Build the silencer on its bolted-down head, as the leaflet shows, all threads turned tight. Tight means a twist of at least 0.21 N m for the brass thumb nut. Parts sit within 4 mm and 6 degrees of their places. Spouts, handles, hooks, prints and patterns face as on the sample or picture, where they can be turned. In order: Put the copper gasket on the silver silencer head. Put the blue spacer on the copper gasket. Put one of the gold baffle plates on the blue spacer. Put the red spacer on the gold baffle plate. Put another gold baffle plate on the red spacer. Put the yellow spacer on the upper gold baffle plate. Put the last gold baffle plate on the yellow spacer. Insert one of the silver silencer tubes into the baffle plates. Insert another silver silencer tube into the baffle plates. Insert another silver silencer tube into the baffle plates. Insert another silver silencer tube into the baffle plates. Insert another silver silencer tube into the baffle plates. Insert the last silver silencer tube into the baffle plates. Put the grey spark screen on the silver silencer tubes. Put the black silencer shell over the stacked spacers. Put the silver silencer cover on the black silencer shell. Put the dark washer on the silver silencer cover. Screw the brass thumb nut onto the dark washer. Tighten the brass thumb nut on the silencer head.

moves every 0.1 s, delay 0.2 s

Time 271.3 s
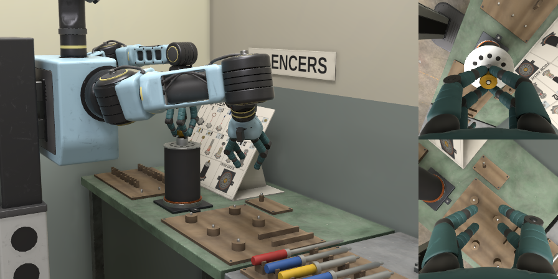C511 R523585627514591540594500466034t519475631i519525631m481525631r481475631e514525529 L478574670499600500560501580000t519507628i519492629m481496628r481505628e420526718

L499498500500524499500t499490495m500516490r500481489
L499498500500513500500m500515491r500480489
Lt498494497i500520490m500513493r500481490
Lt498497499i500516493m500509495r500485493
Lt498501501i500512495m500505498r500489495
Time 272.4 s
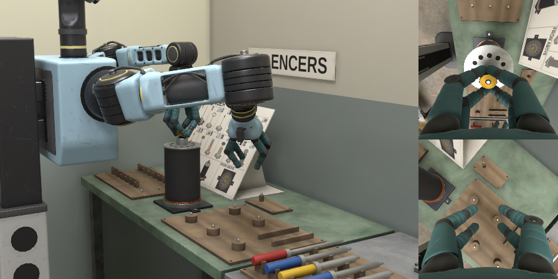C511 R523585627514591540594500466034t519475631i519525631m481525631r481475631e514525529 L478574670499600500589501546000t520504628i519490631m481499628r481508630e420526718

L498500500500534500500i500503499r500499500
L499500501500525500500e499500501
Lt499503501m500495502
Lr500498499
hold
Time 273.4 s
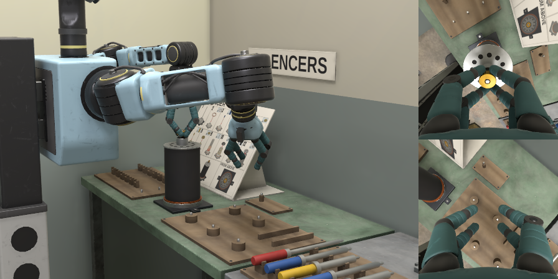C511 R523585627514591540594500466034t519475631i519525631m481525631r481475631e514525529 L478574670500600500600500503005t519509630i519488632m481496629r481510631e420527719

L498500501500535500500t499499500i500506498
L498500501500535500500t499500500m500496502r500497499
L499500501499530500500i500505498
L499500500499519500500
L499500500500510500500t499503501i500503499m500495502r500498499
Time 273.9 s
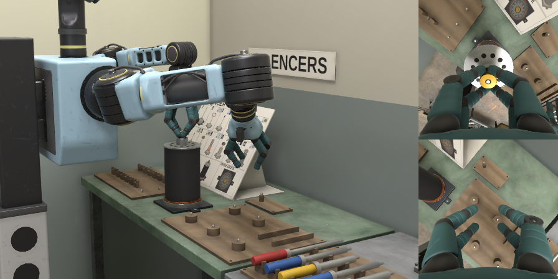C511 R523585627514591540594500466034t519475631i519525631m481525631r481475631e514525529 L478574670500600500591501459001t520506629i519489631m481497629r481510631e420528719

L499499500
Lm500494502
Lr500498499
hold
Lt499505501i500502499m500493502r500499499
Lt499509502i500498500m500489503r500502500
Lt499512502i500494500m500485503r500507500
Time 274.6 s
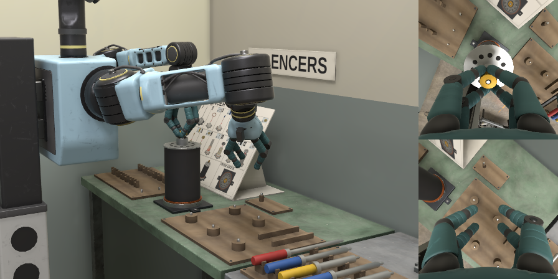C511 R523585627514591540594500466034t519475631i519525631m481525631r481475631e514525529 L478574670499600501589501455000t520505629i519489631m481497628r481511631e420529719

Lt499510501i500493500m500485503r500508500
Lt499506500i500494499m500486502
Lm500493500
Li500499500m500497500
hold
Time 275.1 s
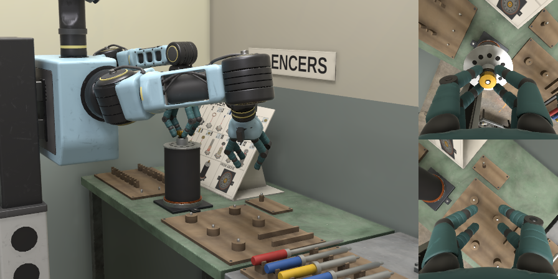C511 R523585627514591540594500466034t519475631i519525631m481525631r481475631e514525529 L478574670500600501589501454022t519519631i519481631m481481631r481519631e420529719

Lm500501500
hold
L499500500500499499500
L499500500500498499500
L499500500500491500500e498497501
L499500500500480500500
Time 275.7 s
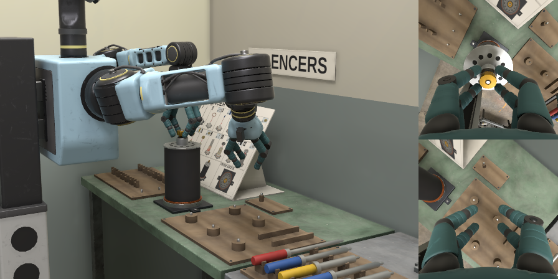C511 R523585627514591540594500466034t519475631i519525631m481525631r481475631e514525529 L478574670500600500589500455022t519519631i519481631m481481631r481519631e420529719

L499499500500464500500
L499499499500447500500
L499499499500435500500e501496499
L499500499500428500500
L499500500500425500500e499491499
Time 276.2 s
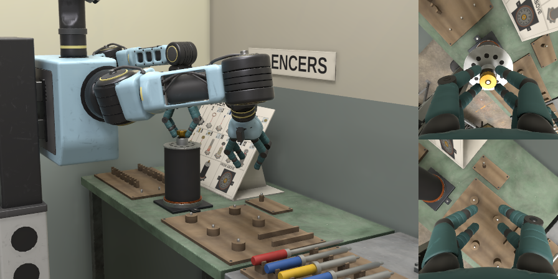C511 R523585627514591540594500466034t519475631i519525631m481525631r481475631e514525529 L478574670500600500600500507022t519519631i519481631m481481631r481519631e420528719

L499500500500425500500
L499499500500431500500
L499499500500442500500
L499499500500459500500
L499500500500477500500
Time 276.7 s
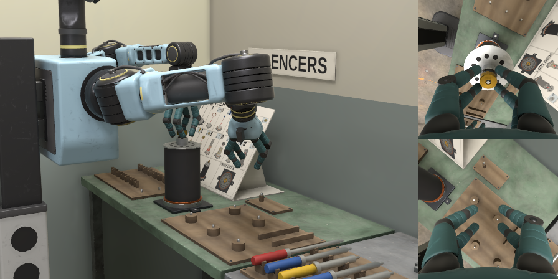C511 R523585627514591540594500466034t519475631i519525631m481525631r481475631e514525529 L478574670500600500548500588022t519519631i519481631m481481631r481519631e419525718

hold
hold
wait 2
L499499499500501500500t500495500i500506500m500505500r500495500
hold
L499499500500502500500t500495500i500506500m500505500r500495500
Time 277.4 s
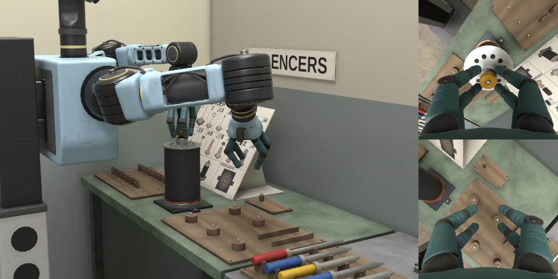C511 R523585627514591540594500466034t519475631i519525631m481525631r481475631e514525529 L478574670500600500530500596022t519519631i519481631m481481631r481519631e419525718

L499499500500504500500t500495500i500505500m500505500r500495500
L499500500500511499500t500497499i500506498m500505498r500495498
L499500500500521499500t500488494i500520490m500519491r500480491
L499500500500535500500t500485492i500525486m500523487r500476487e501502500
L499499500500546500500t500489495i500518491m500517492r500484492
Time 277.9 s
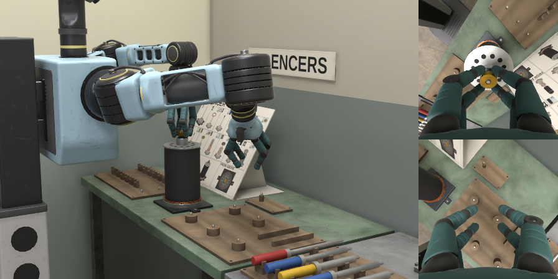C511 R523585627514591540594500466034t519475631i519525631m481525631r481475631e514525529 L478574670500600500537500593007t519512631i519489631m481489630r481512630e419525719

L499498500500545500500t500490495i500520489m500517490r500482490
L499498500500538500500t499489494i500523486m500518489r500480488
L499498501500524500500t499488494i500526484m500518488r500479487
Li500525485m500517489r500478487
Lr500477486
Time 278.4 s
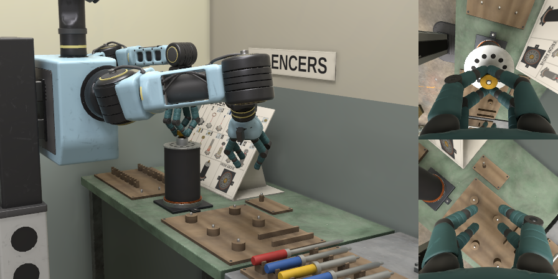C511 R523585627514591540594500466034t519475631i519525631m481525631r481475631e514525529 L478575670499600500580501560000t520502626i519494629m481499626r481506628e420527719

Lt498494497i500522487m500514492r500479488
Lt498497499i500518490m500510495r500482491
Lt498499500i500515493m500507497r500485493
L499498500500504499500t498501501i500511495m500503499r500489495
L499498500500511499500t498502502i500508497m500501500r500492497e500496499
L499498500500522499500t498503502i500506498m500498501r500495498
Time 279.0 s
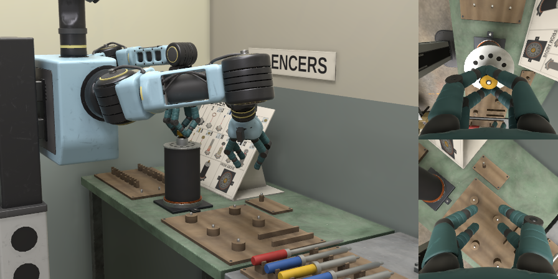C511 R523585627514591540594500466034t519475631i519525631m481525631r481475631e514525529 L478574670499600500584500554000t520501627i519493630m481500627r481507629e420527719

L499498500500533500500t498504502i500506498m500497501r500496499
L499499500500537500500t498505502i500505498m500495502r500497499
L499499500500534500500t498505502i500505498m500495502r500496499
L500499501500525500500t498506503i500505499m500494503r500497499
Lm500495502
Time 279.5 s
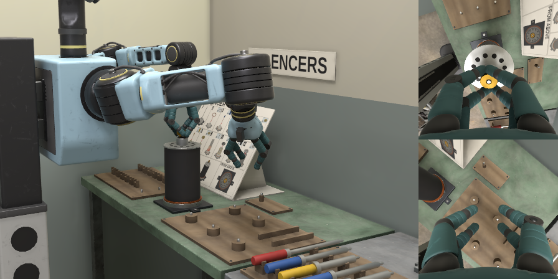C511 R523585627514591540594500466034t519475631i519525631m481525631r481475631e514525529 L478574670500600500598500517000t521502628i519490631m481498628r481510631e420527719

L500500500t498505502i500502499m500494502r500497499
Lr500498499
hold
L499500500500501500500
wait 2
L499500500500508499500m500494503
L499500500500516499500t498505502
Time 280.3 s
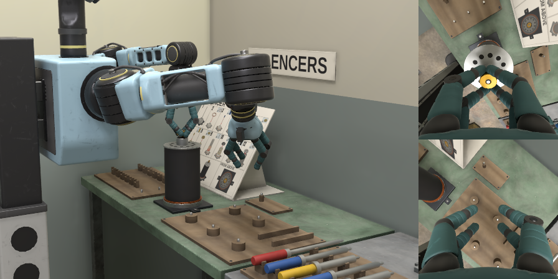C511 R523585627514591540594500466034t519475631i519525631m481525631r481475631e514525529 L478574670499600500600501505000t520504629i519489632m481497628r481511631e420527719

L499500500500528500500
L499500500500536500500e499501501
L499500500500537500500t498504502i500505499m500494503r500497500
L499499501500531500500
L498499501499520500500
